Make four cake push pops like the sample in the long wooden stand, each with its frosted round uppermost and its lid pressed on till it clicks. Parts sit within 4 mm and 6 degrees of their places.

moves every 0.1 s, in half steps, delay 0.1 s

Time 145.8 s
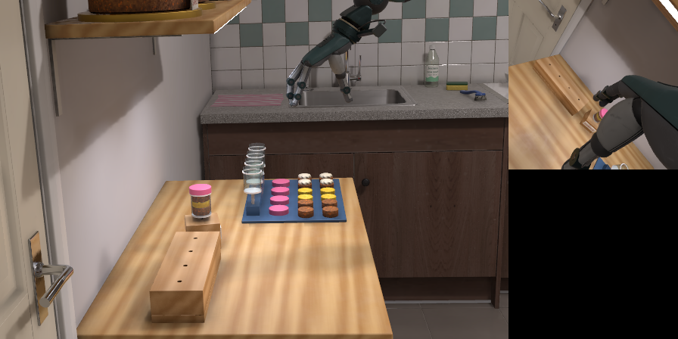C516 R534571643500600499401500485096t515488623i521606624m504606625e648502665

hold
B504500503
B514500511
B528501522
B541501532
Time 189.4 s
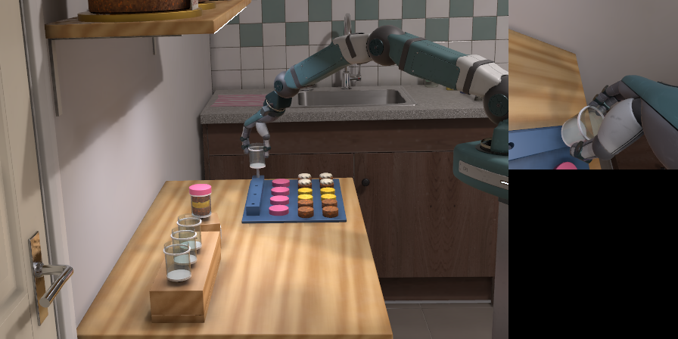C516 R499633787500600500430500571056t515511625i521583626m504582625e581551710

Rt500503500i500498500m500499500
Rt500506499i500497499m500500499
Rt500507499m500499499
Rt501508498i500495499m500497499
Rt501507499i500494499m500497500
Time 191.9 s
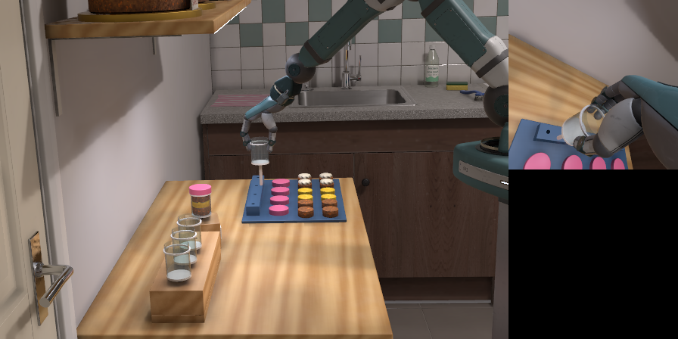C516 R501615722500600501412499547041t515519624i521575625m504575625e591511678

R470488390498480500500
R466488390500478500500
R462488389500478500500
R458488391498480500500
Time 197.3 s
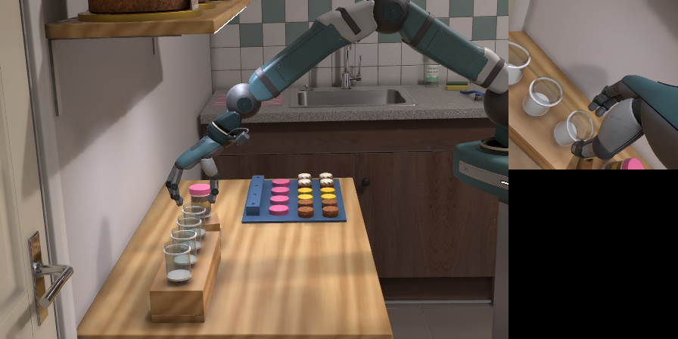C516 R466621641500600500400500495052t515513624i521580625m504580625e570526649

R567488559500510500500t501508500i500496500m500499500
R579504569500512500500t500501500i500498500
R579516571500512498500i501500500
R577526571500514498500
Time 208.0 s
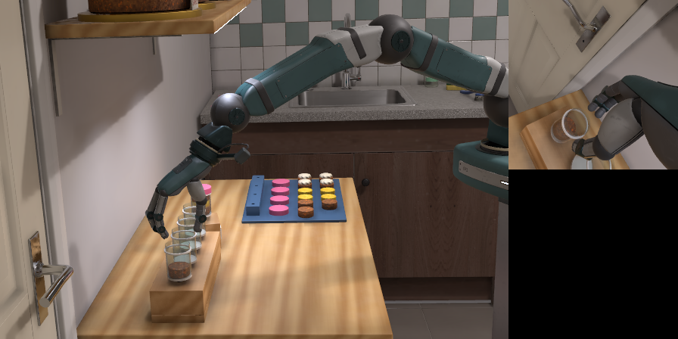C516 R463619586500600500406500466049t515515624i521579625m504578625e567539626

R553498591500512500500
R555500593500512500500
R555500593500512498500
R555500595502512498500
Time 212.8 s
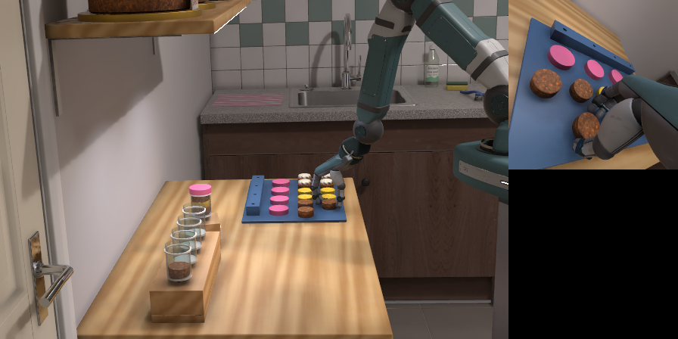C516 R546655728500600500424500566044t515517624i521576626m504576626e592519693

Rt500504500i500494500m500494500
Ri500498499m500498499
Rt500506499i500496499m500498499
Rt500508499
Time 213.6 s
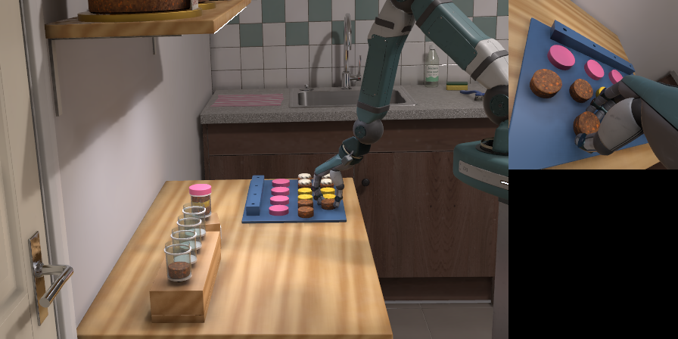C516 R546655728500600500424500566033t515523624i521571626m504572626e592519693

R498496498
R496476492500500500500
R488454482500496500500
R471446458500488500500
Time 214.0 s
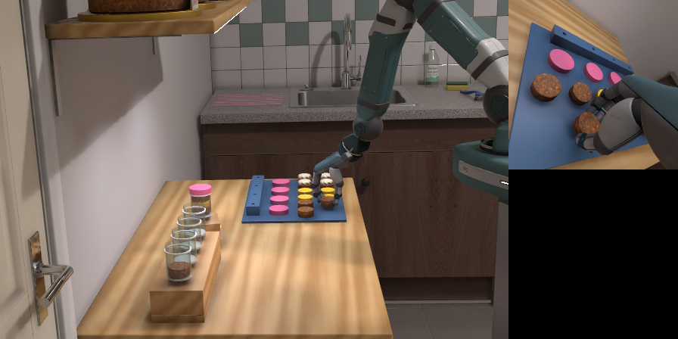C516 R546651727500600500424500565032t515523624i521570626m504570625e592517692

R455452433500482500500
R445462419500478500500
R441470415500476500500
R439472413500474500500
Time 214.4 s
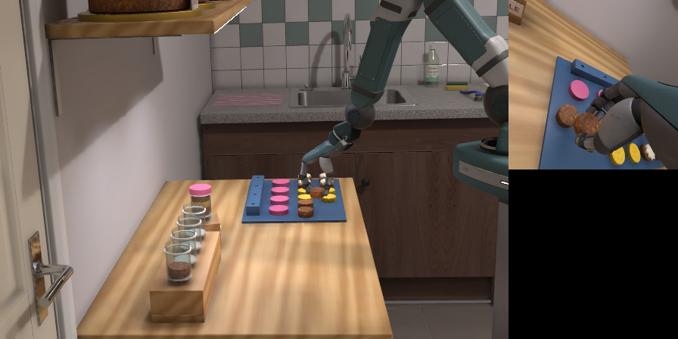C516 R536642713500600500415500553031t515524624i521570625m504570625e594510682

R439472411500476500500
R439472409498476500500
R441472409498476500500
R441472409500476500500
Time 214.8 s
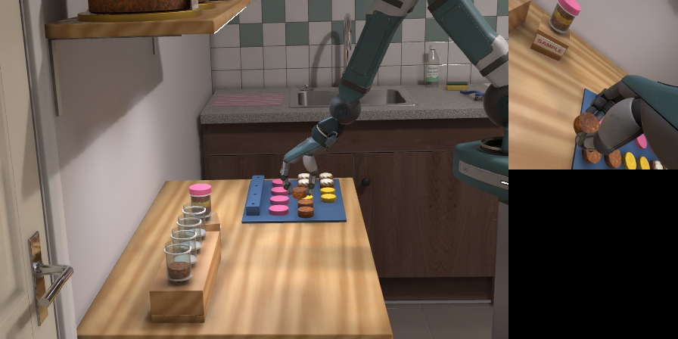C516 R524636694500600500407500537030t515524624i521570625m504569625e593507672

R439472409500478500500
R439474409498478500500
R441472409500478502500
R443472411500480502500
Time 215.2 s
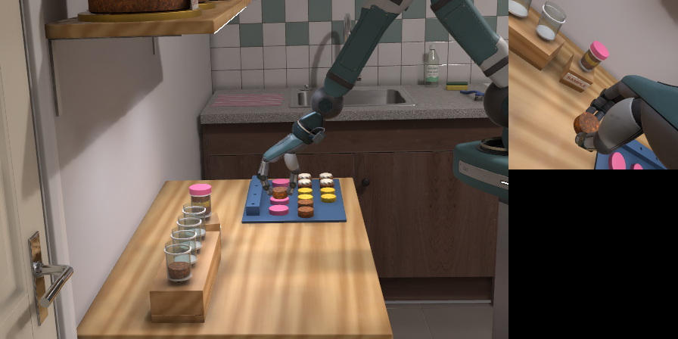C516 R511630675501600500402500520030t515525624i521570625m504569625e592506663

R443472411498480500500t500507499i500495499
R441474409498482500500
R441474409498482500500
R441472409500482500500
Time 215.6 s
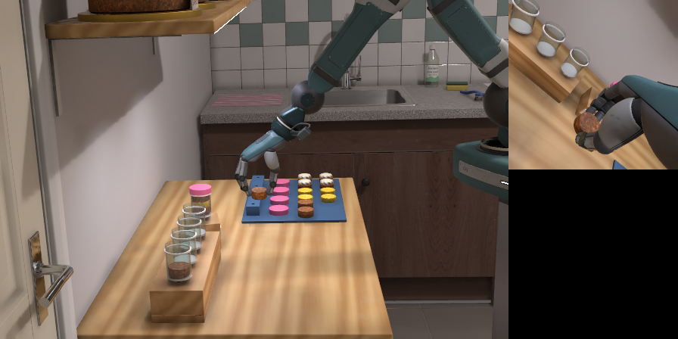C516 R498624656500600500400500505029t515525624i521569625m504569625e589507656

R443472411500482502500t500504499i500497499m500499500
R443476411500484502500t500503499
R441482409498484500500t500502499
R441488409498486500500i500498500
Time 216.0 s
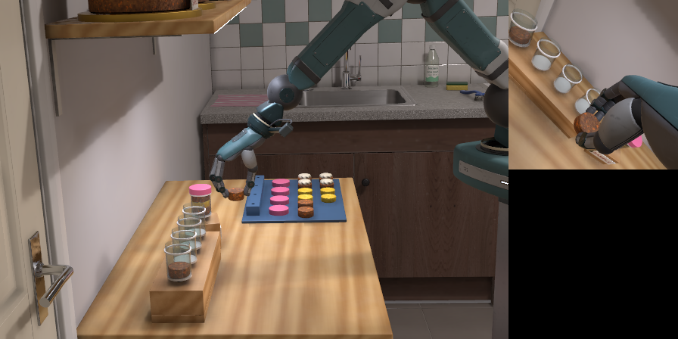C516 R486618637500600500400500492029t515525624i521569625m504569625e584511649

R441492409500486502500t501506499i500496500
R441494409500486502500t501507499m500498500
R441496409500486502500
R443500413500488502500
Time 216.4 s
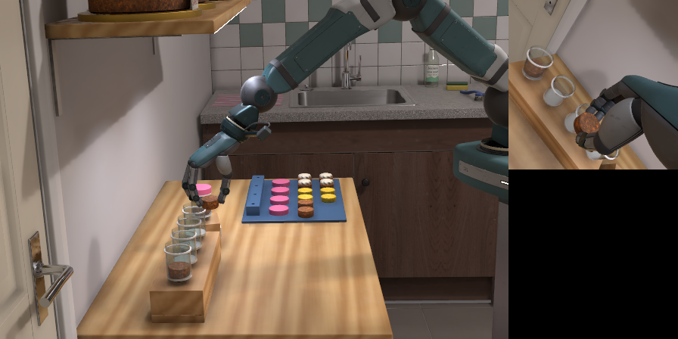C516 R473616618500600500402501481029t515525624i521569626m504569625e577519642

R449502421498490500500t500505499m500499500
R461506437498492500500t500503499i500497499
R473508456t500502500
R486506478500498502500i500498500
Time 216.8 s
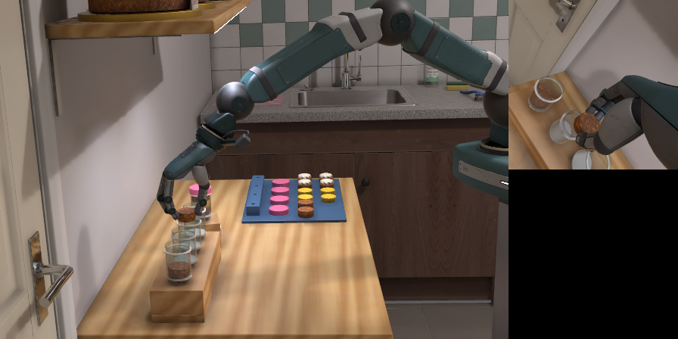C516 R463617602501600500403501474029t515525624i521569626m504569626e569530634

Ri500498500
R502500500500500502500
hold
R500498500t501502499i500498499
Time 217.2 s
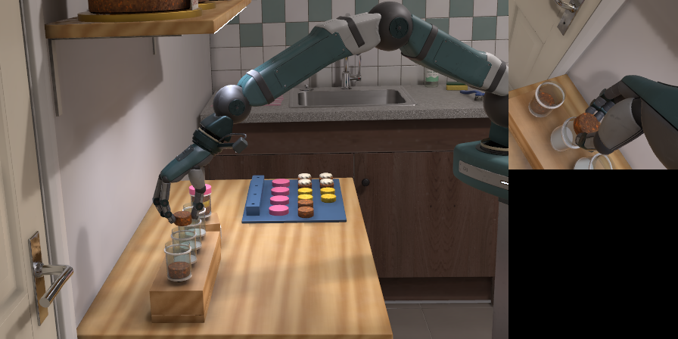C516 R462618601500600500404500474030t515524625i521569626m504569626e568533633

R498500500i500499499
R500510500
R500520500t500504500i500498500
R500522500t500507499i500496499m500498499
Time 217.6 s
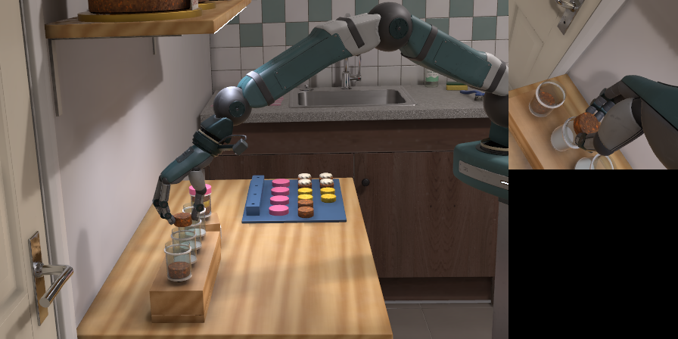C516 R462619600500600500404500474031t515524624i521570625m504569626e568533633

R500520500t500506499m500499499
R500512500t500501500i500499500m500499500
R500504500t500498500i500502500m500501500
Rt500496500i500504500m500504500
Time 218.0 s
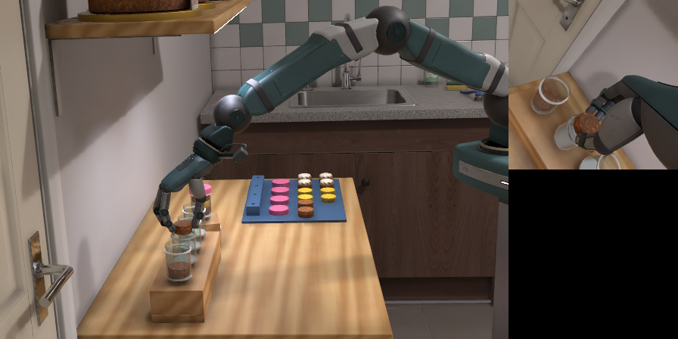C516 R461623600500600500404500474031t515524624i521570625m504569625e567535633

Rt500494500i500506500m500506500
Rt500492500i500508500m500511500
hold
hold
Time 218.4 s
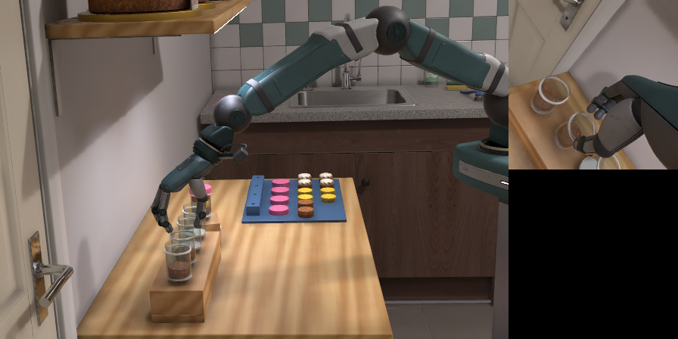C516 R461623600500600500404500474045t515517624i521577625m504577625e567535633

Rm501500500
hold
hold
Rm500499500
hold
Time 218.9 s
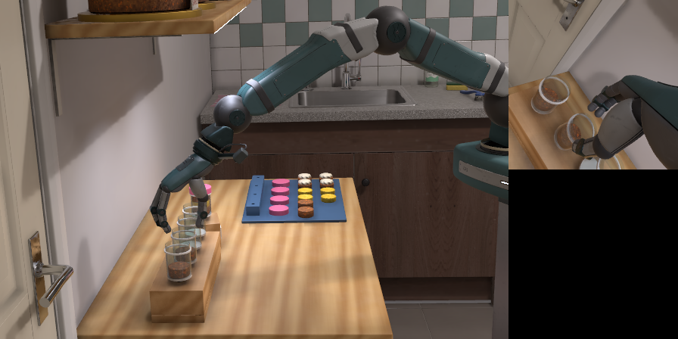C516 R461623600500600500404500474049t515514624i521579625m504579625e567535633

hold
R510484512500502500500
R524468528500504500500
R543472551500506500500
R557488571500508500500
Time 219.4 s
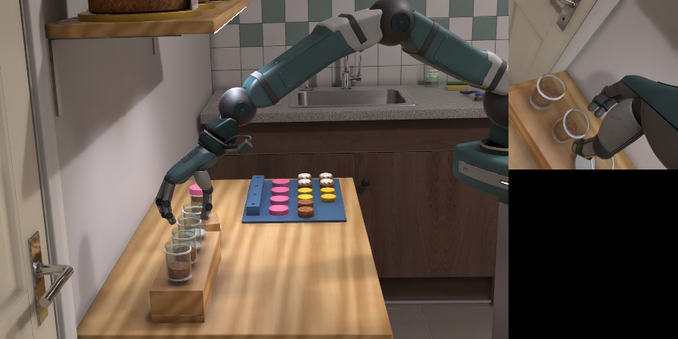C516 R465619605499600500403499476049t515514624i521579625m504579625e569531634

R563498583500512498500
R563500585500512498500
R563504585500512498500
R561510589500514498500
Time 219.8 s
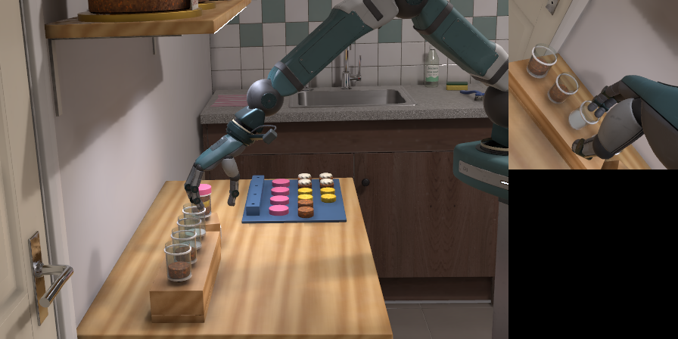C516 R479618622500600500401499484049t515514624i521579625m504579625e578518642

R559518589500514500500
R557524589500514500500
R557528589500516498500
R555530589500516498500
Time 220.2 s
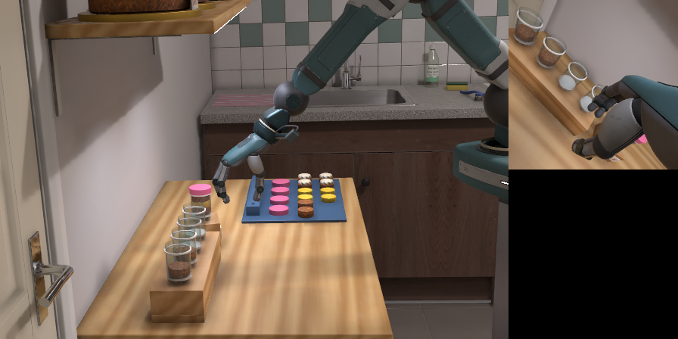C516 R492622641499600500400499495049t515514624i521579625m504579625e585511649

R555532589500516498500
R555532589500518498500
R551530591500520500500
R551530593502520500500
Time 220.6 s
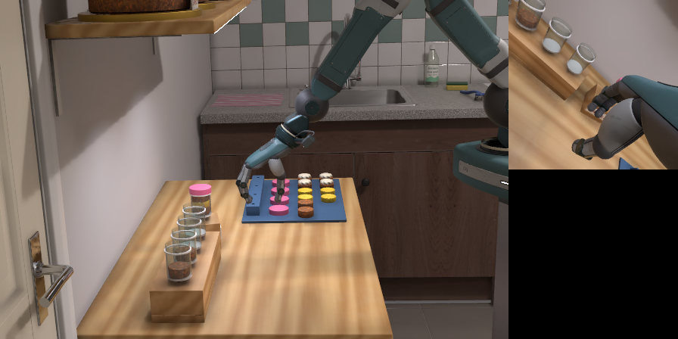C516 R503629660500600500400500509049t515514624i521579625m504579625e588508656

R551532595502520500500
R549532593500522500500
R547530595500522498500
R547530595502522498500
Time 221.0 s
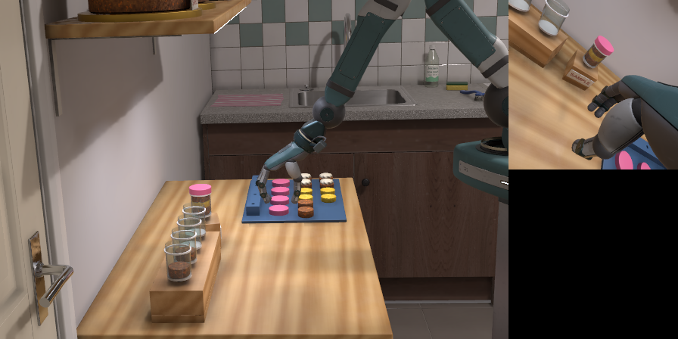C516 R514636680500600500403500525049t515514624i521579625m504579625e589509664

R547530597502522500500
R545530597500524500500
R543530595500524500500
R541530589502522500500
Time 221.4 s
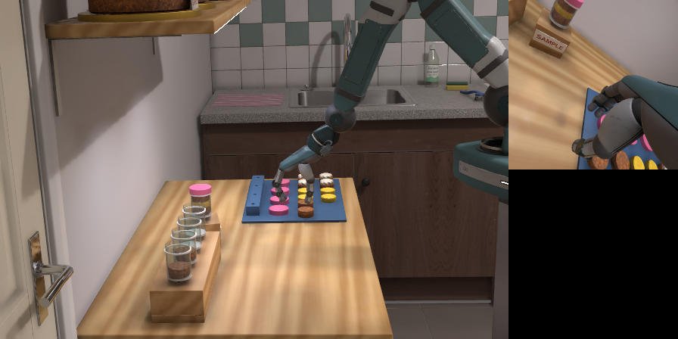C516 R523643700500600499409500542049t515514624i521579625m504579625e588511673

R533530572502516500500
R523530550500510498500
R512518526500506500500
hold
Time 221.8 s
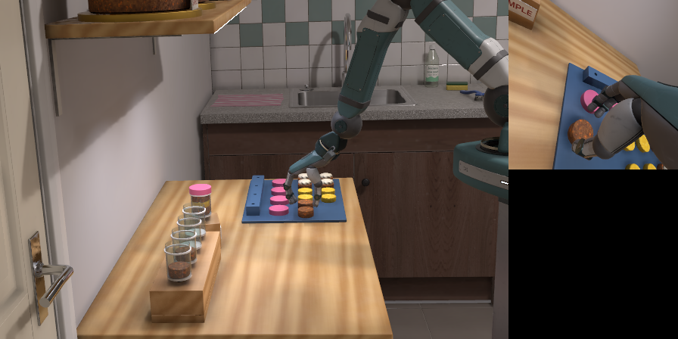C516 R529649713500600500414501551049t515514624i521579625m504579625e587516682

hold
hold
R500500502
hold
R500500502
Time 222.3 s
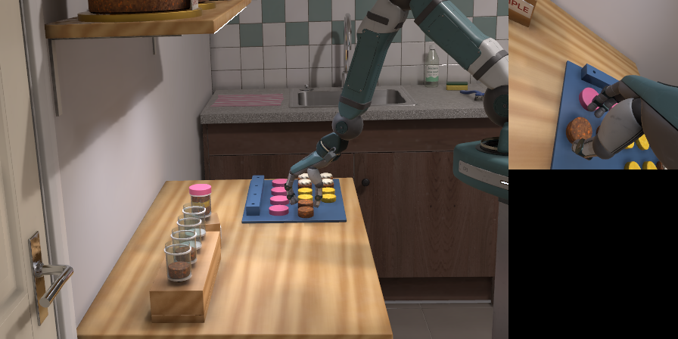C516 R529649713500600500414500552049t515514624i521579625m504579625e587516683

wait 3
R500502500
R500506500
R500508500
R500510500
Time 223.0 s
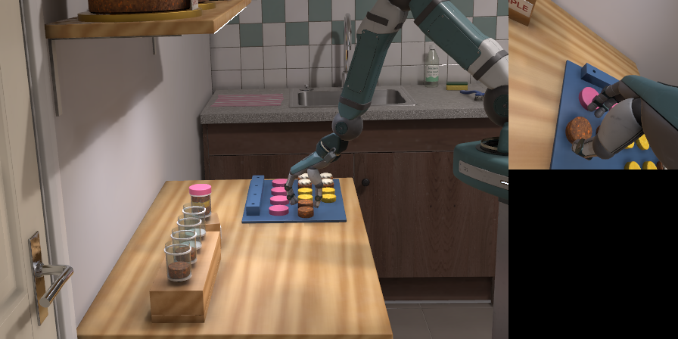C516 R529650714500600500414500552049t515514624i521579625m504579625e587517683

R500510500
R500510500
R500510500
R500512500
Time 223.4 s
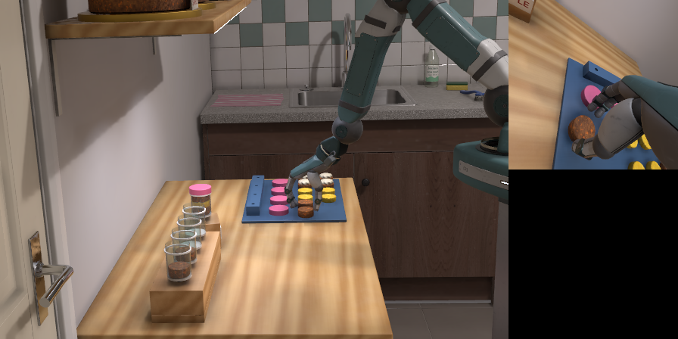C516 R529652714500600500414500552049t515514624i521579625m504579625e585518684

R500512500
R500510500
R500506500
hold
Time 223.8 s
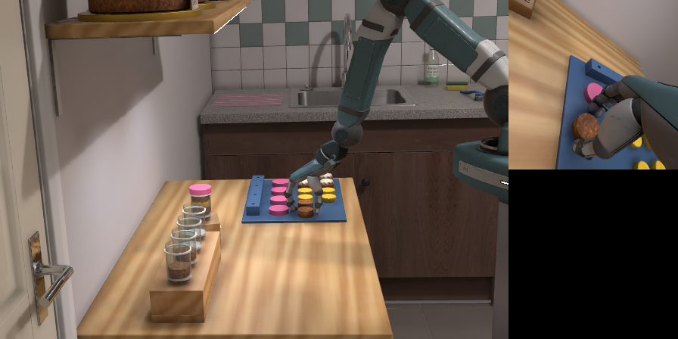C516 R529654714500600500414500552049t515514624i521579625m504579625e584520685

hold
Rt500506500i500494500m500495500
Rt500510500i500490500
Rt500505500i500495500m500495500
Rt500504500i500495500m500495500
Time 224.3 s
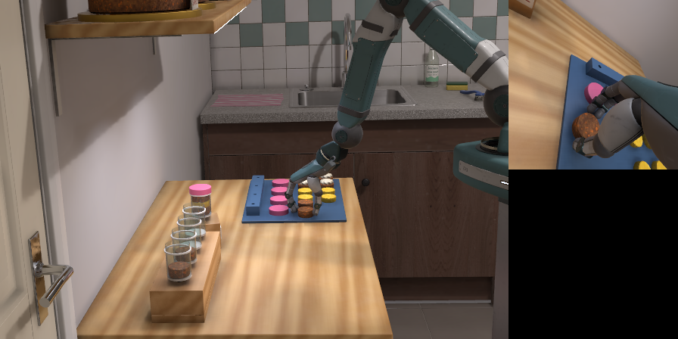C516 R529655714500600500414500552041t515519624i521574625m504576625e584520685

Rt500499500i499500500m500495500
Rt500503500i500497500m500499500
Rt501506499i500497499
hold
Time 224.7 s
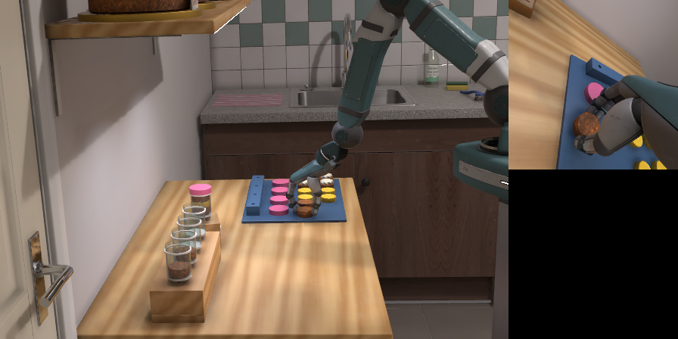C516 R529655714500600500414500552036t515520625i521572625m504571626e584520685

Rt501507499i500495499m500498499
Rt500506499
hold
R500496498
